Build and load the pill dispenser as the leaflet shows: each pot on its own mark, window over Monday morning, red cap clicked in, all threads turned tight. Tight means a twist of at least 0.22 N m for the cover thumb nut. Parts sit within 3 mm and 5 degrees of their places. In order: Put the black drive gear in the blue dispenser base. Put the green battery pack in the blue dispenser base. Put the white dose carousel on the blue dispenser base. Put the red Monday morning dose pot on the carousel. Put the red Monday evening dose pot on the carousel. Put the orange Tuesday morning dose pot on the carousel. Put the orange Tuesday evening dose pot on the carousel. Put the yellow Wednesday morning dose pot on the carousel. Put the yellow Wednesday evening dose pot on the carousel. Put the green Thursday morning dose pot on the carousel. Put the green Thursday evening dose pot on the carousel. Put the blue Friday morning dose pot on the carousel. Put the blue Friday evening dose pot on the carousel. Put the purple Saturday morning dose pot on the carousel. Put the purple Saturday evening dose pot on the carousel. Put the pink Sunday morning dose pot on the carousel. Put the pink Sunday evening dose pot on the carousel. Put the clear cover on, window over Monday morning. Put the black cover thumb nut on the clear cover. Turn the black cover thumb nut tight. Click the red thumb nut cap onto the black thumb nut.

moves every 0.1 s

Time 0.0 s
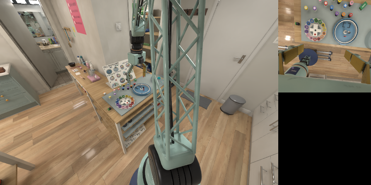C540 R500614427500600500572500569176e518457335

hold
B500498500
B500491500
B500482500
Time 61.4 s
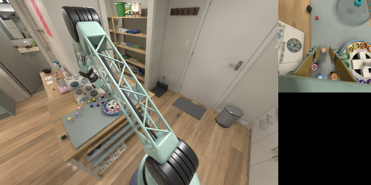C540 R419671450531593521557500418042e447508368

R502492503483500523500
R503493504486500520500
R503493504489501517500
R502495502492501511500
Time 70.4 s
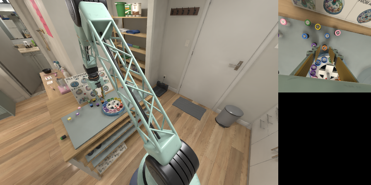C540 R406668423500600500565500576042e455495362

R500517500
R501514499
R500509500
R500505500
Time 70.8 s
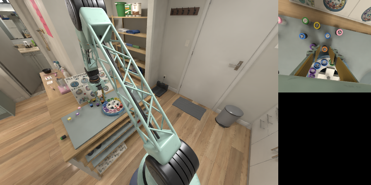C540 R406674422500600500565500576042e454499364

hold
hold
R500500500
R500500500500500500479
hold
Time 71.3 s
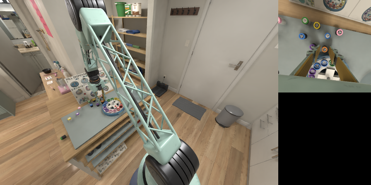C540 R406675422500600500565500576042e453499364

hold
hold
R500501500
hold
R500501500500500500495
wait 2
R500494500
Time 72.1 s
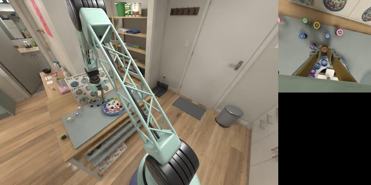C540 R406675422500600500565500576025e453499364

R501486500
R505472499
R512464499500501500500
R526464498500503500500
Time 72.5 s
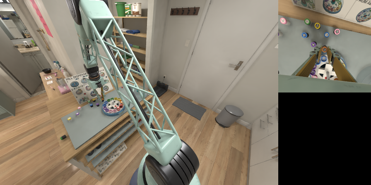C540 R408664422500600501566500575025e458492360

R538471498499504500500
R546482497499504499500
R550491497499504499500
R552499497499503498500
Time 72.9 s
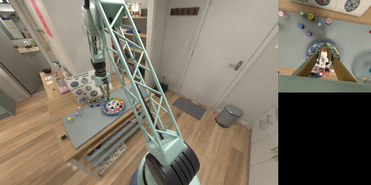C540 R427656421498600501570500571025e472482356

R552502497499503498500
R550505497499504498500
R548505496499504498500
R541506497
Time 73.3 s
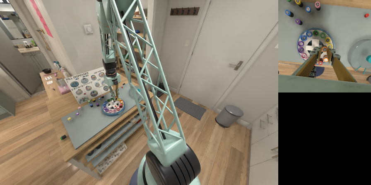C540 R448657419498600500574501568025e483477357

R532506498500501498500
R519507499
R509507500
R502505500
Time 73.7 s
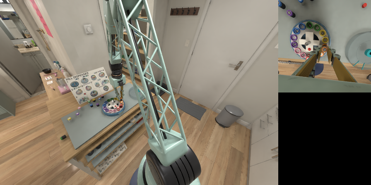C540 R457660418499600500574500567025e487477359

R500502500
hold
hold
R500504500
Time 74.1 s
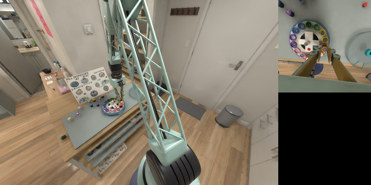C540 R457660418500600500574500567025e486478359

R500507500
R500509500
R500508500
R500507500
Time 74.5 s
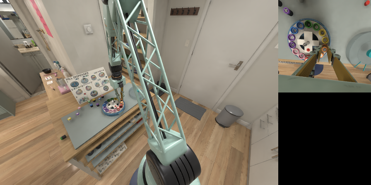C540 R457663418500600500574500567025e485479361

R500506500
R500504500
R500503500500500500511
hold
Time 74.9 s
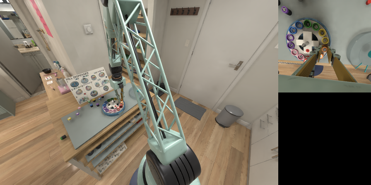C540 R457665418500600500574500567025e485480363

hold
hold
R500499500
R500492500
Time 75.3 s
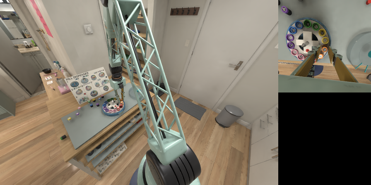C540 R457665418500600500574500567036e485480363

R499483499500500500506
R493469496
R484461493
R470464486
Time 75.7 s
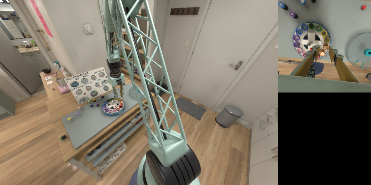C540 R454654417500600501574500567042e487474354

R458474480
R450487477499501500500
R448495475
R447503475
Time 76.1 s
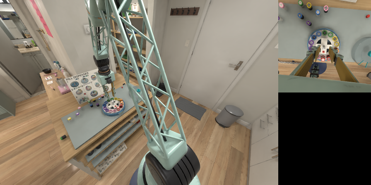C540 R435646408501600501575499566042e478471345

R446507475
R447510475
R447511475
R448512476
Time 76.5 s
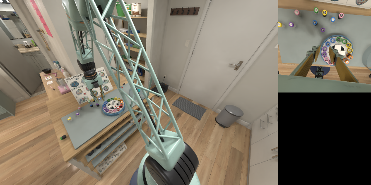C540 R413649398501600501575498566042e464476341

R449512475
R448512475
R448512475499501502500
R447512476
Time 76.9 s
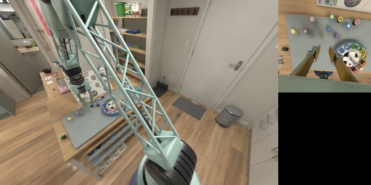C540 R391654388502600500575499566042e450482337

R447512475
R447513475
R448513475500500502500
R448514476
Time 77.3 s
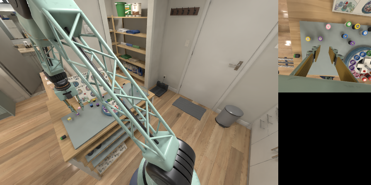C540 R369659378502600500576499565042e436489332

R451514476
R457514480
R466513483
R479511490
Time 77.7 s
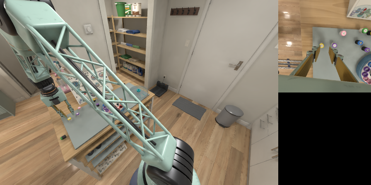C540 R351664369502600500576498565042e424498328

R490511496
R498507499
hold
hold
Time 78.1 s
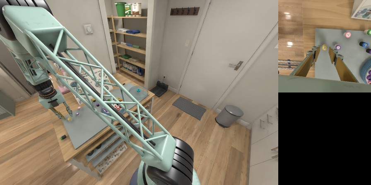C540 R349667368501600500576499565042e422500328

hold
hold
hold
R500507500
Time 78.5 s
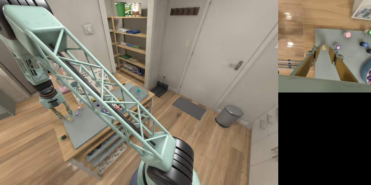C540 R349667368500600500576500565042e422500328

R500514500
R500517501
R500514500
R500508500
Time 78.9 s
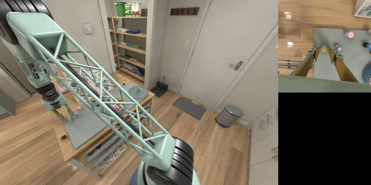C540 R349674368500600500576500565042e420503329

R499506500
hold
R500501500
R501500500500500500479
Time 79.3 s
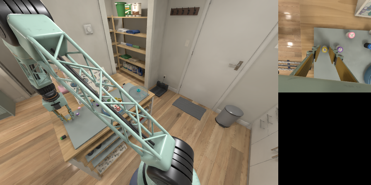C540 R349675368500600500576500565042e419504330

hold
hold
hold
hold
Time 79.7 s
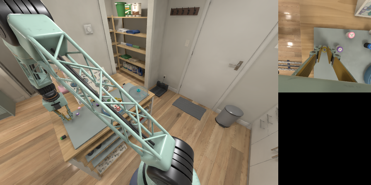C540 R349675368500600500576500565025e419504330

hold
hold
R500500500500500500495
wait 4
R500493500
R502485501
R511476506
R521473512
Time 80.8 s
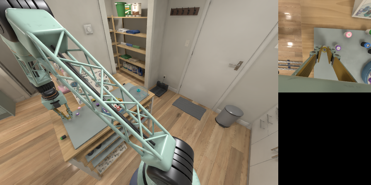C540 R351669369500600501576500565025e423500329

R533475519
R541481524
R546489526
R547492526
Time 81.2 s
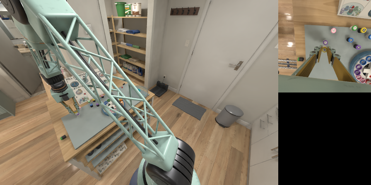C540 R367661378498600500576501565025e435491333

R547495527
R547496527
R547498527
R547498527
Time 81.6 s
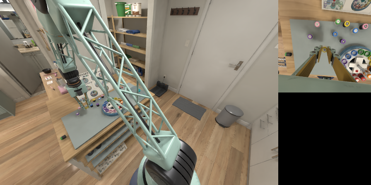C540 R387659389498600499576502565025e447485340

R547499527
R547500527
R547499527
R547499527
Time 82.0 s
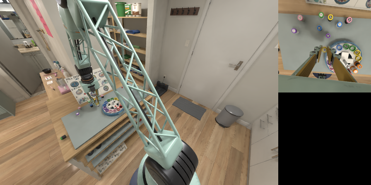C540 R407658401499600499576501565025e459482347

R547499527
R547500527
R547500527
R546499527
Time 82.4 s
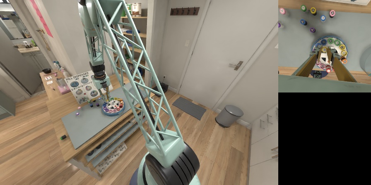C540 R427658412499600499576502565025e470480354

R546500526
R544501525
R538502522
R530503517
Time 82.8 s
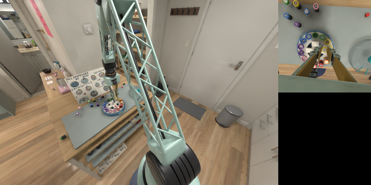C540 R445658422498600499576502565025e481480360

R518505511501501498500
R508506505
R502504501
R500502500
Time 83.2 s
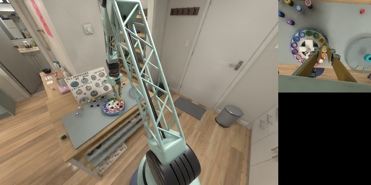C540 R451660425500600500576500565025e483481362

hold
hold
hold
R499503501
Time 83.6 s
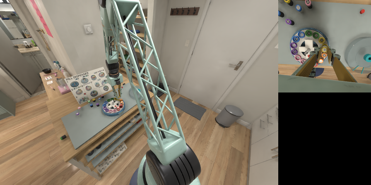C540 R451660425500600500576500565025e483481362

R499506501
R499508500
R500508500
R500507500
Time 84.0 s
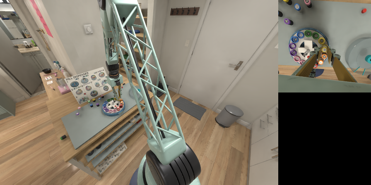C540 R450663425500600500576500565025e482483364

R500506500
R500504500
R500503500500500501511
hold
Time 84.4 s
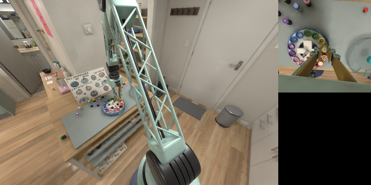C540 R450665425500600500576500565025e481484365

hold
hold
hold
hold
R500498500
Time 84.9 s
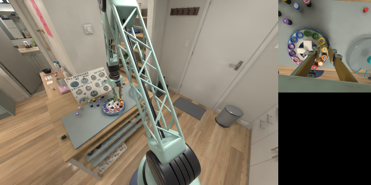C540 R450666425499600500576501565036e482484365

R500492500
R497485500500499500506
R485481501500496500500
R471483501500493499500
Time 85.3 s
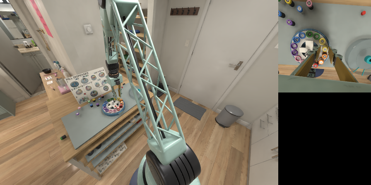C540 R448660425499600500575501567041e482481362

R458490502500488499500
R452496503500483500500
R449502503500480500500
R448504502500480501500
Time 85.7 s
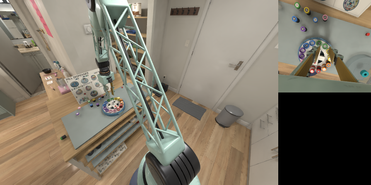C540 R429657427501600500558500582042e471485361

R448506502500480501500
R449507503500481501500
R449508503500481502500
R449508503501480502500
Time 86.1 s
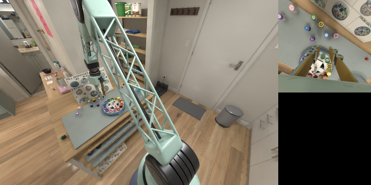C540 R407660428502600499532500595042e458493362

R449508503501480502500
R450509503501482502500
R456510502500487502500
R464510502500492502500
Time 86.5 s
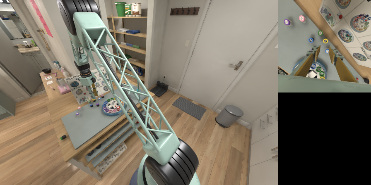C540 R386663429502600499507501600042e446503363

R478510502501496502500
R492510501
R499506500
hold
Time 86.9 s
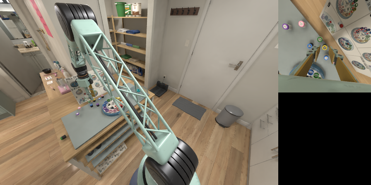C540 R380667429501600500503500600042e442508363

hold
hold
R500507500
R500514500
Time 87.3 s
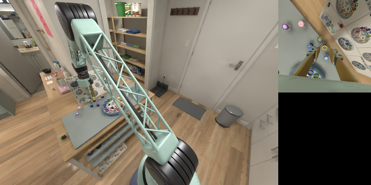C540 R380668430500600500503500600042e442508364

R500517500
R500514500
R500508500
R500505500
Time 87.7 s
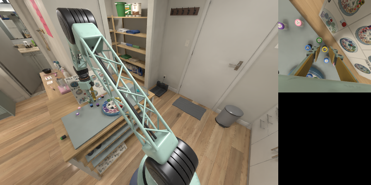C540 R380674430500600500503500600042e441511365

hold
R500501500
hold
R500500500500500501479
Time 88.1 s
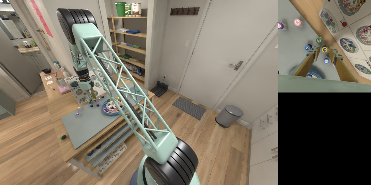C540 R380675430500600500503500600042e440511365

hold
R500500500
hold
hold
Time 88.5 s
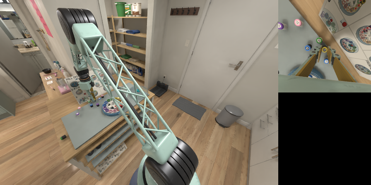C540 R380675430499600500503500600025e441511366

hold
hold
R500500500500500500495
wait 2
R501493500
R503484500
R513474500
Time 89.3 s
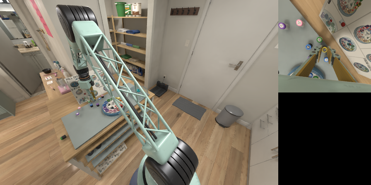C540 R381670430499600500503500600025e442509365

R524469500
R539473499
R549480499499501499500
R554489500
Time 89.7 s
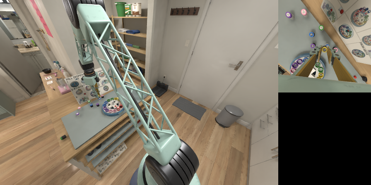C540 R398660429498600501504499600025e453496361

R555492500
R556496499
R556498499
R555499499
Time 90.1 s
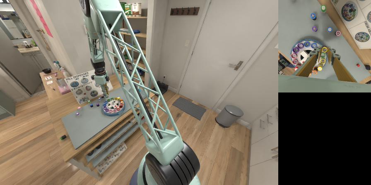C540 R422658429498600501504499600025e467488361

R553500500
R546501500
R536503500
R522505499
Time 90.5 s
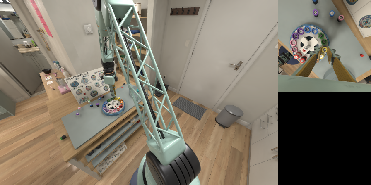C540 R440659428498600500504500600025e478483362

R511506500
hold
R500502501
R500500500
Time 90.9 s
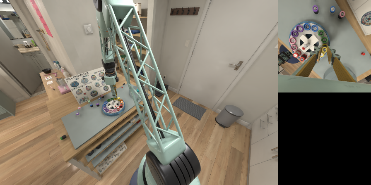C540 R442660428500600500504500600025e478484363

hold
R500501500500501500500
R500500500
hold
R500500500
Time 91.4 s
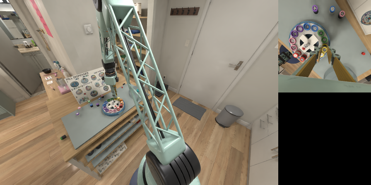C540 R442660428500600500505500600025e478484364

R499503500
R498507499
R498508500
R500508500
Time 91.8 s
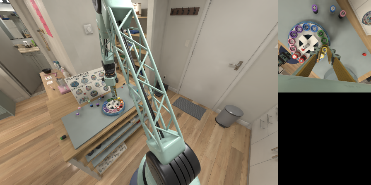C540 R441663428500600500505500600025e477485365

R501507500
R500506500
R500504500
R500503500500500500511
